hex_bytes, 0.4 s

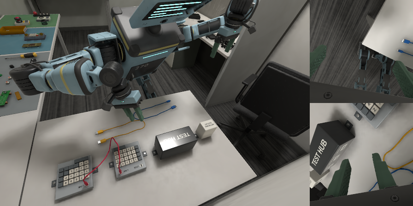R -40 479 361, 40 89 -20, -86 44 26, 36. L 356 317 677, 0 100 0, -81 0 -58, 110. Base. Camera 628, 6 73 69, 100 -8 0

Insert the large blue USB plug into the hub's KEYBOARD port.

44E6A19087BC62EAFDA48800800800800800800000800800800
